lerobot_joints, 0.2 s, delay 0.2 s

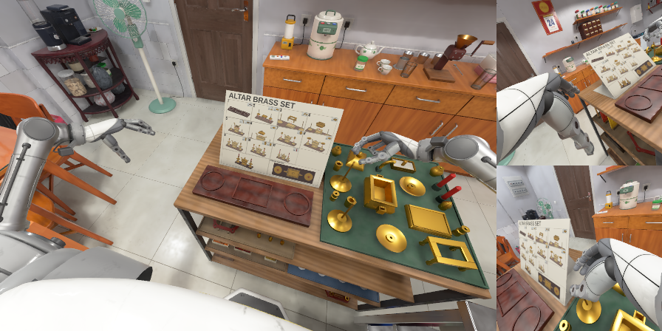R joints 39 60 -39 102 100 -43 25, 649 -197 176, -25 70 -67, 94 34 0, 30, tips 15 28 134, 26 74 136, 7 74 135, -11 44 71. L joints -13 48 35 114 93 -69 -20, 466 523 177, 25 -38 -89, -88 30 -38, 104, tips 9 10 133, 25 -112 135, 6 -113 135, -11 -113 131. Torso joints 799. Base. Camera 127 24 652, 60 19 -78, 30 -95 0
{"right_j1.pos": 39.0, "right_j2.pos": 59.9, "right_j3.pos": -39.2, "right_j4.pos": 101.5, "right_j5.pos": 100.2, "right_j6.pos": -43.4, "right_j7.pos": 25.2, "right_grip.pos": 29, "right_thumb_x.pos": 14.8, "right_thumb_y.pos": 27.6, "right_thumb_z.pos": 134.4, "right_index_x.pos": 25.9, "right_index_y.pos": 73.7, "right_index_z.pos": 135.7, "right_middle_x.pos": 6.6, "right_middle_y.pos": 73.8, "right_middle_z.pos": 135.0, "right_ring_x.pos": -10.8, "right_ring_y.pos": 43.6, "right_ring_z.pos": 71.2, "left_j1.pos": -13.1, "left_j2.pos": 47.9, "left_j3.pos": 34.7, "left_j4.pos": 114.4, "left_j5.pos": 92.6, "left_j6.pos": -69.3, "left_j7.pos": -20.0, "left_grip.pos": 100, "left_thumb_x.pos": 8.8, "left_thumb_y.pos": 10.0, "left_thumb_z.pos": 133.1, "left_index_x.pos": 24.9, "left_index_y.pos": -112.4, "left_index_z.pos": 134.9, "left_middle_x.pos": 6.5, "left_middle_y.pos": -112.6, "left_middle_z.pos": 135.3, "left_ring_x.pos": -11.3, "left_ring_y.pos": -113.2, "left_ring_z.pos": 131.3, "t1.pos": 798.7, "forward.pos": 0.0, "left.pos": 0.0, "turn_left.pos": 0.0}

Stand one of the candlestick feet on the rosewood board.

{"right_j1.pos": 37.3, "right_j2.pos": 58.3, "right_j3.pos": -39.7, "right_j4.pos": 100.2, "right_j5.pos": 99.6, "right_j6.pos": -42.3, "right_j7.pos": 23.0, "right_grip.pos": 29, "right_thumb_x.pos": 14.9, "right_thumb_y.pos": 27.4, "right_thumb_z.pos": 134.4, "right_index_x.pos": 26.0, "right_index_y.pos": 73.8, "right_index_z.pos": 135.8, "right_middle_x.pos": 6.6, "right_middle_y.pos": 74.0, "right_middle_z.pos": 135.1, "right_ring_x.pos": -10.8, "right_ring_y.pos": 43.6, "right_ring_z.pos": 71.3, "left_j1.pos": -13.1, "left_j2.pos": 47.9, "left_j3.pos": 34.7, "left_j4.pos": 114.3, "left_j5.pos": 92.6, "left_j6.pos": -69.2, "left_j7.pos": -20.0, "left_grip.pos": 100, "left_thumb_x.pos": 8.8, "left_thumb_y.pos": 10.0, "left_thumb_z.pos": 133.1, "left_index_x.pos": 24.9, "left_index_y.pos": -112.4, "left_index_z.pos": 134.9, "left_middle_x.pos": 6.5, "left_middle_y.pos": -112.6, "left_middle_z.pos": 135.3, "left_ring_x.pos": -11.3, "left_ring_y.pos": -113.2, "left_ring_z.pos": 131.3, "t1.pos": 798.7, "forward.pos": 0.0, "left.pos": 0.0, "turn_left.pos": 0.0}
